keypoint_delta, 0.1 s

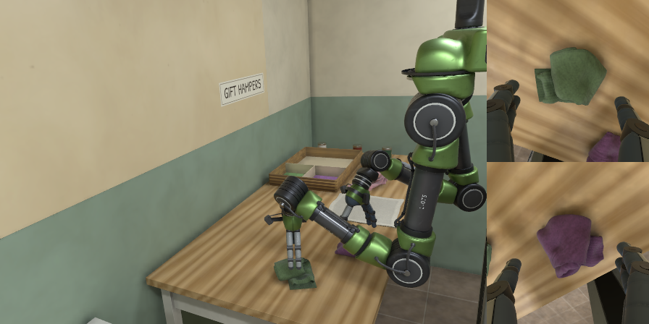R 332 628 1190, -6 100 -3, 87 6 48, 126, tips 0 -75 146, 12 74 147, -12 74 147. L 106 631 1068, 0 100 -1, 11 1 99, 126, tips 0 75 146, 12 -74 147, -12 -74 147. Base. Camera 1500, -2 29 96, 100 8 0

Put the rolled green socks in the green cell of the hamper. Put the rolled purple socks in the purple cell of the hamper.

R506507490506503501505496502t500501500i500499500m500499500 L500500500500500499501500499t500499500i500500500m500500500 B500500500
